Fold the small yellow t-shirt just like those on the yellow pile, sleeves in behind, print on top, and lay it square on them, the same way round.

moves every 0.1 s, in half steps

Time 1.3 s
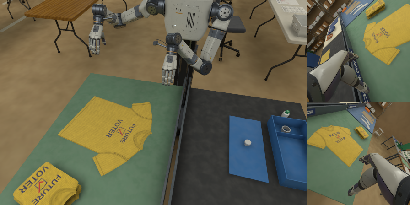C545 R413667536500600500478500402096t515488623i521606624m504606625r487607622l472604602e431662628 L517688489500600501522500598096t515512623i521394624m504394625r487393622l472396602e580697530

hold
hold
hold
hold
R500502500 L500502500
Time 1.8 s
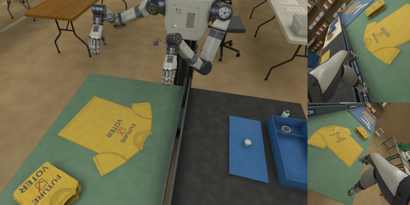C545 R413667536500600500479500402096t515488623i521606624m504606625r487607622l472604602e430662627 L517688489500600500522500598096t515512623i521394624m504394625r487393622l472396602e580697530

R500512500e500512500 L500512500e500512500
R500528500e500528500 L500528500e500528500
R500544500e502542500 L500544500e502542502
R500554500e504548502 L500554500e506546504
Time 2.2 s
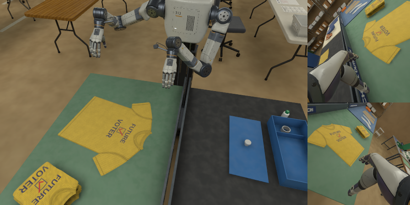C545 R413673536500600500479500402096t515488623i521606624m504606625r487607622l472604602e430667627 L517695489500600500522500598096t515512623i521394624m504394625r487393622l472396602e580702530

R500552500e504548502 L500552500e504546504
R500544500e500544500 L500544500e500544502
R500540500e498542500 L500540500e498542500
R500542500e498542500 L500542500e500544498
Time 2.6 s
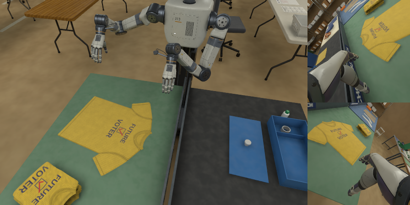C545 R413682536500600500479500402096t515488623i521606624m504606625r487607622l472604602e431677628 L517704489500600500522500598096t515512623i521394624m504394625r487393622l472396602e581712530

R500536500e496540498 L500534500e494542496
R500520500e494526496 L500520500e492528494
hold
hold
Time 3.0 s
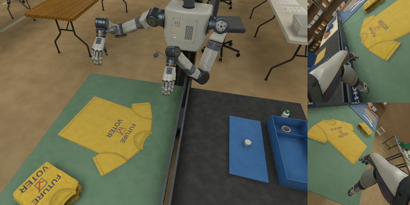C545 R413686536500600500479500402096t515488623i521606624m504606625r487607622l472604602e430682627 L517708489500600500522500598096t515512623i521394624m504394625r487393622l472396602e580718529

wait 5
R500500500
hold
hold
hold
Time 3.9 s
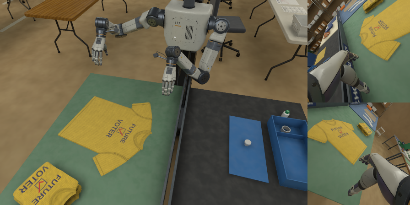C545 R413687536500600500479500402096t515488623i521606624m504606625r487607622l472604602e430682627 L517708489500600500522500598096t515512623i521394624m504394625r487393622l472396602e580718530

B500500496
B500500492
B500500491
B500500494
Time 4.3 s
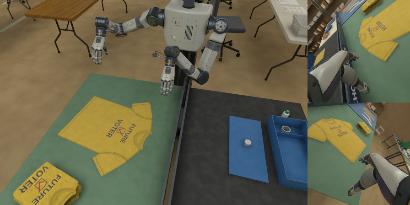C545 R412687539500600500477500403096t515488623i521606624m504606625r487607622l472604602e431682630 L515708490500600500524500597096t515512623i521394624m504394625r487393622l472396602e579718529

hold
hold
hold
hold
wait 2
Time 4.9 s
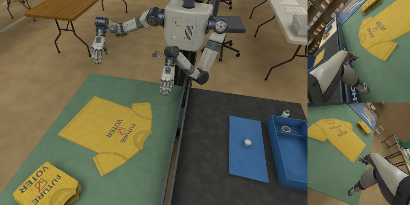C545 R412687539500600500477500403096t515488623i521606624m504606625r487607622l472604602e431682630 L515708490500600500524500597096t515512623i521394624m504394625r487393622l472396602e578718529

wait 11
R498506492t500503501i500497501m500496500r500497500l500498501 L496502494t500497501i500503501m500504500r500504500l500502501e504498490
R494512484500502500500t500512501i500488501m500488500r500488500l500491505 L492506486500502500500t500489501i500512501m500512500r500512500l500509505e506494482
R490516478m500488500r500488500l500492504 L490508480t500488501m500512500r500512500l500508504e508494478
R490520474500502500500t500512500i500488500m500488500r500489500l500493503 L490510476500502500500t500487500i500512500m500512500r500512500l501507503e510492474
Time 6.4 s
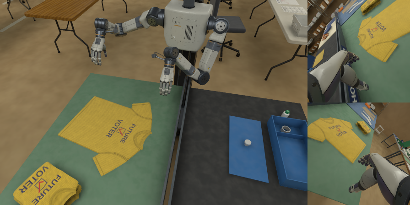C545 R411689536500600500476500403082t515498625i521595626m504596625r488597622l472597606e430681629 L514709487500600500525500597083t515503625i521405626m504404625r488403622l472403606e579717526

R488524470500502500500t500511500i500490500m500488500r500488500l501489503 L486512472500502500500t500489500i500510500m500512500r500512500l501511503e513488466
R487526464500504500500t500513500i500488500m500488500r500488500l500488502 L484514468500504500500t500488500i500512500m500512500r500512500l500512502e515484460
R483532456t500502500i500500499m500497500r500494500l500496501 L481514460500504500500t500497500i500501500m500501500r500506500l499504501e515482456
R481538448498504500500t500512500i500496500m500498500r500496500l499498499 L477516454500504500500t500487500i500504500m500502500r500504500l499502499e513480456
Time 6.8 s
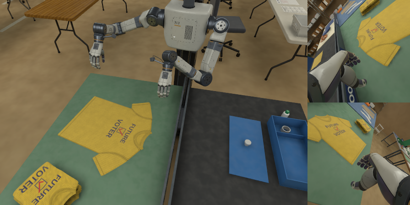C545 R409693531500600501474501403059t515510624i521584626m504584625r488584622l473584610e427678626 L511712482500600500527500596059t515491625i521416626m504416625r488416622l473416610e582714518

R477542442498506500500t500503500i500496500m500496500r500496500l500500499 L473520450500504502500t500497500i500504500m500505500r500504500l500500499e505480464
R475546438498506502500i500494500l500497499 L471522446500506502500t500497500i500504500m500505500l500503499
R475550434500506502500t500504500m500498500l500498500 L469524442500506500500t500501500i500501500m500501500r500502500l500502500
R473552430500506500500t501520497i500490499m500495499e491518438 L469524438498506500500t501484497i500507499m500503499
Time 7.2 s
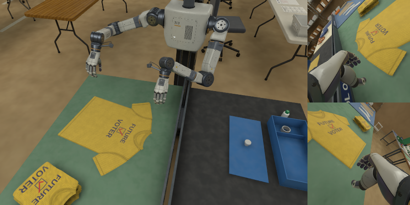C545 R404703517500600501470501405051t515514625i521580625m504580625r488580622l473582609e422674619 L505716470500600501531499595052t515486625i521419626m504419625r488420622l472418609e582710512

R473552428498508500500t500506500i500496500m500498500 L467526438498506502500t500500499i500501500m500501500e497474464
R475554426498506500500t500495500i500501500m500499500 L467524436500506502500t500491499i500506500m500505500e499468458
R475552430498506500500 L469524438500506502500t499508501i500498500m500500501
R475548434498506502500 L471522442500506500500
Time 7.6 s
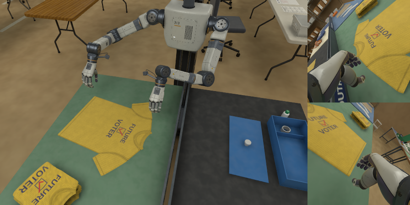C545 R399713504500600501466501406043t515519624i521577625m504579625r488580622l473582609e423682604 L499721459500600501534499594041t515479623i521423626m504422625r488420622l472418609e580704505

R479546440498506502500 L473520448498506500500m500499500e488472476
R481542444 L475518454e494468470
R483536452500504500500 L479516458498504502500e492472476
R485530458500504500500 L481514464e488480486
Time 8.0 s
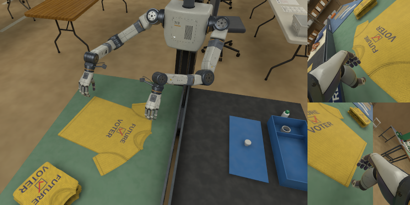C545 R394722492500600500463500407049t515515624i521579625m504579625r488580622l473582609e426687591 L494725448501600500537500593049t515485624i521421625m504421625r488420622l472418609e577698500

R489524466500504500500 L484512472500504502500e488482488
R490520472 L486510476e492482486
R492518478498502502500 L488506480e494482486
R494516480498502502500 L492506484498502500500e496484488
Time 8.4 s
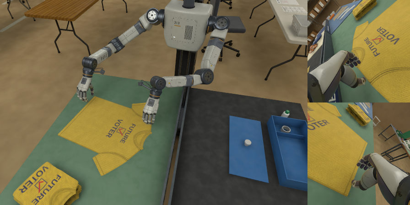C545 R392727485500600500461501408049t515515624i521579625m504579625r488580622l473582609e428689584 L490728442500600500539500592049t515485624i521421625m504421625r488420622l472418609e575694498

R496508488 L496504490e498488492
hold
R500500500
hold
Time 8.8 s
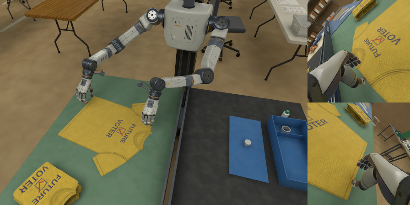C545 R391728483500600500460500408049t515515624i521579625m504579625r488580622l473582609e429689582 L490728441500600500540500592049t515485624i521421625m504421625r488420622l472418609e575692497

hold
R500500498 L502500498
R504500494 L506500496500498500500 B500500497
R508500486500498500500 L512500494 B500500494
R514500480500496500500 L518500492500496500500 B500500492
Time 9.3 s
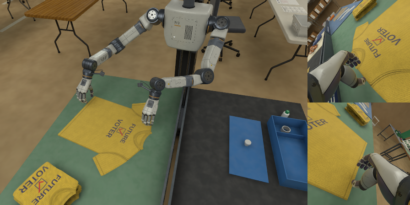C545 R391728484500600500460500408049t515515624i521579625m504579625r488580622l473582609e429689582 L490728440500600500540500592049t515485624i521421625m504421625r488420622l472418609e575693496

R518500474500496500500 L524500490500496500500 B500500490
R524500468500494500500 L530500488500494500500 B500500487
R525500462500494500500 L536500485500494500500 B500500484
R527500458500492500500 L540500483500492500500 B500500482
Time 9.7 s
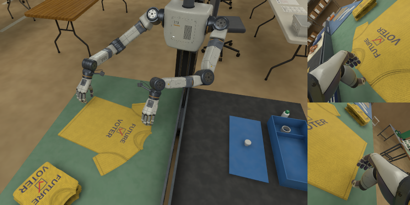C545 R391728484500600500460500408049t515515624i521579625m504579625r488580622l473582609e430690582 L489728441500600500540500592049t515485624i521421625m504421625r488420622l472418609e576694495

R531500454500492500500 L544500481500492500500 B500500481
R533500452500492500500 L546500479502492500500 B500500480
R535500447500492500500 L550502479502490500500 B500500479
R537500445500490500500 L552500477500490500500 B500500478
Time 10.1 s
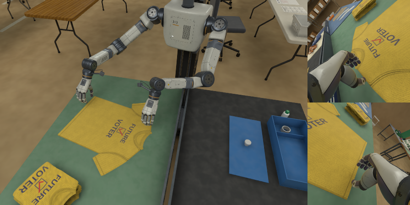C545 R391728484500600500460500409049t515515624i521579625m504579625r488580622l473582609e432690581 L489728441500600500540500592049t515485624i521421625m504421625r488420622l472418609e576696493

R539500445500490500500 L552500477500490500500 B500500477
R537500445500490500500 L550500477500490500500 B500500477
R537500445500490500500 L550500479500490500500 B500500478
R535500447500490500500 L550500479500492500500e538504489 B500500479
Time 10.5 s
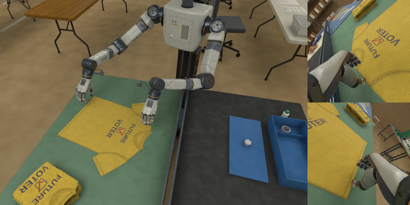C545 R391728484500600500460500409049t515515624i521579625m504579625r488580622l473582609e434689580 L489728441500600500540500592049t515485624i521421625m504421625r488420622l472418609e576698490

R533500452500492500500 L548500479500492500500e538502489 B500500480
R531500454500492500500 L544502481500492498500 B500500481
R529500458500494500500 L538500483500492500500 B500500482
R525500462500494500500 L534500485500494500500 B500500484
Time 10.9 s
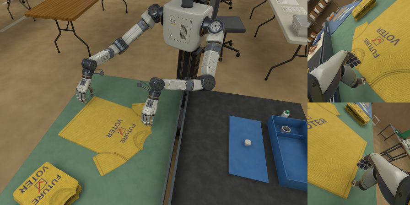C545 R391728484500600500460500408049t515515624i521579625m504579625r488580622l473582609e436688580 L489728441500600500540500592049t515485624i521421625m504421625r488420622l472418609e577698488

R520498470500494500500 L530500488500496500500 B500500487
R518498474 L524500490500496500500 B500500490
R514500480500496500500 L518500492500496500500 B500500492
R508500486 L512500494 B500500495
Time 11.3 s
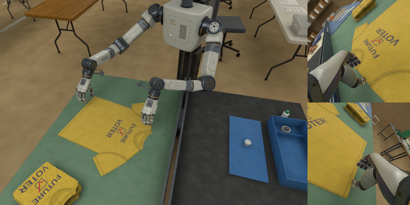C545 R391728485500600500459501409049t515515624i521579625m504579625r488580622l473582609e437687579 L489728441500600500541500591049t515485624i521421625m504421625r488420622l472418609e577699487

hold
hold
R502500500 L500500500
hold
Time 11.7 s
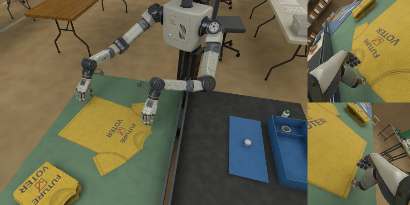C545 R390728484500600500460500408049t515515624i521579625m504579625r488580622l473582609e437687579 L489728441500600500541500591049t515485624i521421625m504421625r488420622l472418609e577699486

hold
hold
R500504500 L500504500
R502508498 L500510500
R502516498 L500516500
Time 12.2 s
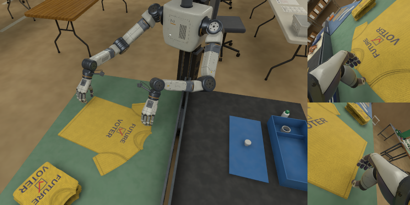C545 R391729484500600500460500409049t515515624i521579625m504579625r488580622l473582609e438687579 L489730441500600500541500591049t515485624i521421625m504421625r488420622l472418609e577699487

R504520498 L500520500
R504526496 L500524500
R504528496 L500528500
R504526496 L500528500500498500500
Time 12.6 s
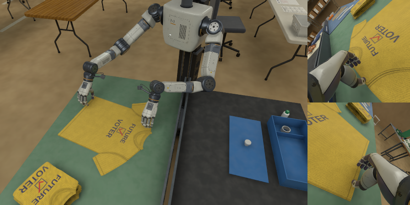C545 R392735484500600500460501408049t515515624i521579625m504579625r488580622l473582609e439688578 L489735441500600500540500591049t515485624i521421625m504421625r488420622l472418609e578701488

R504524498 L500524502
R502518498 L498518502
R500514500 L500512500
hold
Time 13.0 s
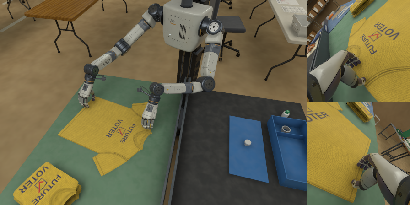C545 R392738483500600500460501408049t515515624i521579625m504579625r488580622l473582609e440689577 L489738441500600500540500592049t515485624i521421625m504421625r488420622l472418609e577702489

R502502498
L500500500
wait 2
R500502500 L500502500
R500504500 L500504500
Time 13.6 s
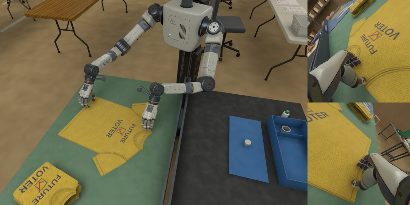C545 R392738483500600500460500408049t515515624i521579625m504579625r488580622l473582609e440689577 L489738441500600500540500592049t515485624i521421625m504421625r488420622l472418609e578702489

R500506500 L500506500
hold
R500504500 L500504500
Rm500501500 Lm500499500
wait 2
Rt500505500i500495500m500496500r500495500l500496500 Lt500495500i500505500m500505500r500505500l500504500
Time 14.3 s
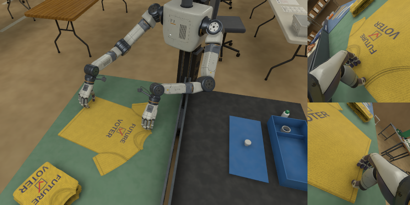C545 R392739483500600500460500408049t515515624i521579625m504579625r488580622l473582609e440689577 L489739441500600500540500592049t515485624i521421625m504421625r488420622l472418609e578702489

hold
Rm500496500r500495500l500496500 Lr500505500l500504500
Rt500504500i500496500m500496500r500495500l500496500 Lt500496500i500505500m500505500r500505500l500504500
Rt500504500i500496500m500496500r500495500l500496500 Lt500496500m500505500r500505500l500504500
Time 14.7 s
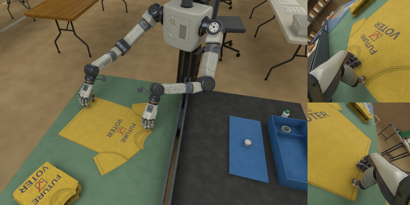C545 R392739483500600500460500408040t515519624i521574625m504575625r488574622l473577609e440689577 L489739441500600500540500592040t515481624i521426625m504426625r488426622l472423609e578702489

Rt500504500i500496500m500496500r500495500l500496500 Li500505500m500505500r500505500l500504500
Rt500504500i500496500m500496500r500495500l500496500 Lt500496500i500505500m500505500r500505500l500504500
Rt500504500i500496500m500496500r500495500l500496500 Lt500496500m500505500r500505500l500505500
Rt500505500i500496500m500496500r500495500l500496500 Lt500496500i500505500m500505500r500505500l500505500
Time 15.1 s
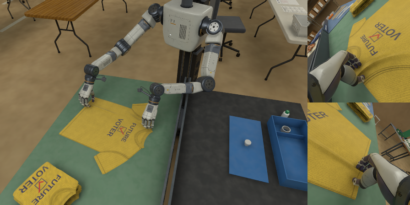C545 R392739483500600500460500408032t515522625i521570625m504570625r488568622l473572609e440689577 L489739441500600500540500592030t515477624i521431625m504432625r488433622l472429609e578702489

Rt500505500i500496500m500496500r500495500l500495500 Lt500495500i500505500m500505500r500505500l500505500
Rt500505500i500496500m500496501r500495500l500495500 Lt500495500i500505500m500505500r500505500l500505500
Rt500505500i500496500m500496501r500495500l500495500 Lt500495500i500505500m500505500r500505500l500506500
Rt500506500i500495500m500496500r500495500l500495500 Lt500495500i500505500m500505500r500505500l500506500
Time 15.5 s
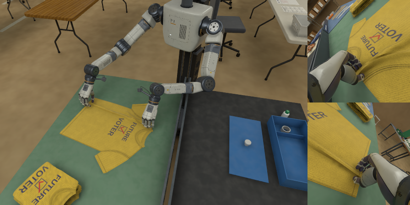C545 R392739483500600500460500408023t515527625i521565625m504565626r488561622l473566609e440689577 L489739441500600500540500592020t515472625i521437625m504438625r488439622l472435609e578702489

Rt500506500i500495500m500494500r500494500l500495500 Lt500495500i500505500m500505500r500505500l500506500
Rt500506500i500495500m500495500r500494500l500495500 Lt500495500i500505500m500505500r500505500l501506500
Rt500506500i500495500m500495500r500494500l500494500 Lt500495500i500505500m500505500r500505500l501506500
Rt500506500i500495500m500494500r500494500l500494500 Lt500494500i500506500m500505500r500505500l500506500
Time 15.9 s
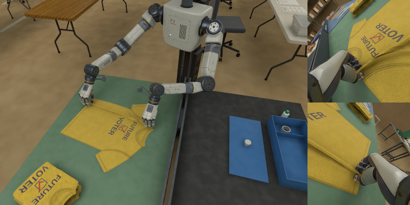C545 R392739483500600500460500408013t515532625i521561626m504560626r488555622l473560609e440689577 L489739441500600500540500592010t515468625i521442626m504443625r488444622l472442610e578702489

Rt500507500i500494500r500494500l500494500 Lt500494500i500506500m500505500r500505500l500506500
Rt500507500i500494500m500494500r500494500l500494500 Lt500494500i500506500m500506500r500506500l500506500
Rt500508499i500493499m500494499l500494500 Lt499493500i500507499m500506500r500505500
Rt500510499i500492499m500494500l500495500 Lt499491499i500507498m500507499
